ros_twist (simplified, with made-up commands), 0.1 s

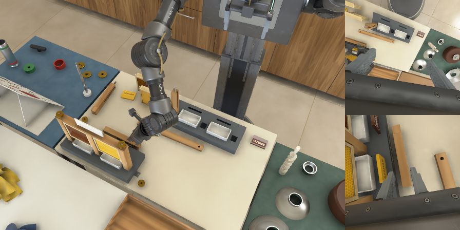R 552 -327 91, -7 -57 -82, -99 11 1, 34. L 316 20 579, 0 0 -100, 0 100 0, 110. Base. Camera 1123 95 1210, -54 -22 -82, -36 93 -1

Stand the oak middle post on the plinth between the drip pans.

right_twist: {linear: {x: -0.006, y: -0.009, z: -0.026}, angular: {x: 0.00, y: 0.00, z: 0.00}}
right_gripper: {position: 0.034}
left_twist: {linear: {x: 0.000, y: 0.000, z: 0.000}, angular: {x: 0.00, y: 0.00, z: 0.00}}
left_gripper: {position: 0.110}
cmd_vel: {linear: {x: 0.000, y: 0.000}, angular: {z: 0.00}}
